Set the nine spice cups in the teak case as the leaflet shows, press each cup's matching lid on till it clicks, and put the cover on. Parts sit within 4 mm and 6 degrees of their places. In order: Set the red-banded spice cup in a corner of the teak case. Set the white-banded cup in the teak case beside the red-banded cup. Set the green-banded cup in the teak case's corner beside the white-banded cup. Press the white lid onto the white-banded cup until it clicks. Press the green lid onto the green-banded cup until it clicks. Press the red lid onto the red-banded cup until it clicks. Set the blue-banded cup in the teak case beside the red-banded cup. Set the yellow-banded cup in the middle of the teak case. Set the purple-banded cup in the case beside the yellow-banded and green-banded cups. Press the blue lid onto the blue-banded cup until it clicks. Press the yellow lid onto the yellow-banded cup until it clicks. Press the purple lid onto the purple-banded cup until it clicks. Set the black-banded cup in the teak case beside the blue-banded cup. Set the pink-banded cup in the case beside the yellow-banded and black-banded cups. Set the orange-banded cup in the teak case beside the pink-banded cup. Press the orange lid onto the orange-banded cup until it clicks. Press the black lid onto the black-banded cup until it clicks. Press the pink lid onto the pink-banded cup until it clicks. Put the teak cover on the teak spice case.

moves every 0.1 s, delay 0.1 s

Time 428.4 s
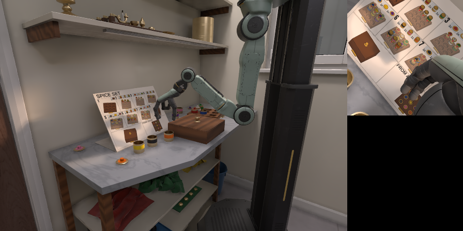C515 R486570495501600501406501533071t520511649i530601650m508601650r487548580e585561481

R466504449499487501500
R466505449499488501500
R466506450499488501500
R467508452499487501500
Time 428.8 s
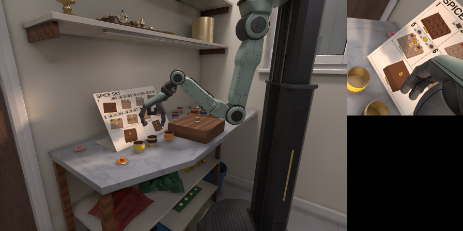C515 R471572473501600501401501514071t520511649i530601650m508601650r487548580e573560479

R470511456499486501500
R478514468499488501500
R486515481498491501500
R493510491498495501500
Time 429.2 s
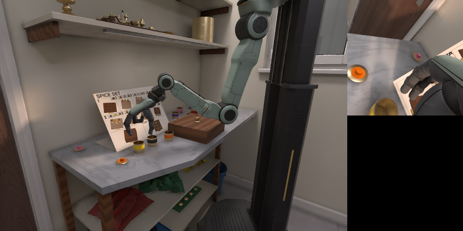C515 R458576455501600501400501495071t520511649i530601650m508601650r487548580e562558476

R498503498499498501500
hold
hold
R500510501t500502500i500498500m500499500
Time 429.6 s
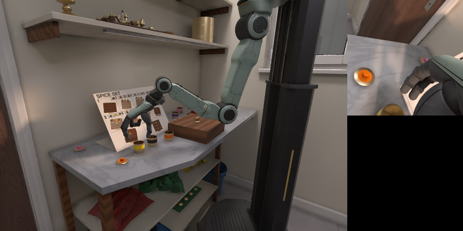C515 R457579453500600500401500490071t520511649i530601650m508601650r487548580e562558476

R500519501t500505500i500495500m500495500
R501520500t500509500i500492500m500492500
R500517500t500511500i500490500m500489500
R500513500t500511500i500489500m500489500
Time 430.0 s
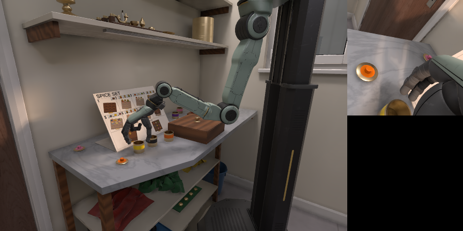C515 R457585453501600500400501490063t520515649i530597650m508597650r487548580e565559476

R500510500t500510500i500490500m500495500
R500505500t500502500i500495500m500495500
Ri500500499m500499500r500500499
Rt501505499i500498499m500497499r500500497
